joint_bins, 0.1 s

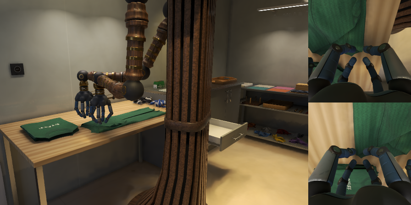R joints -20 21 -5 71 2 -92 -91, 649 0 881, 0 0 -100, -43 90 0, 39, tips 0 -29 179, 28 0 179, 0 29 179, -28 0 179. L joints -65 -7 37 104 4 -99 55, 459 67 881, 0 0 -100, -91 -42 0, 38, tips 0 29 179, 28 0 179, 0 -29 179, -28 0 178. Torso joints 615. Base. Camera -429 1182 1319, 40 -89 -22, -91 -41 0

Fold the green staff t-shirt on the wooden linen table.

127 129 128 122 128 133 129 50 128 128 128 128 128 128 128 128 128 128 128 128 129 128 128 123 128 133 127 50 128 128 128 128 128 128 128 128 128 128 128 128 128 128 128 128
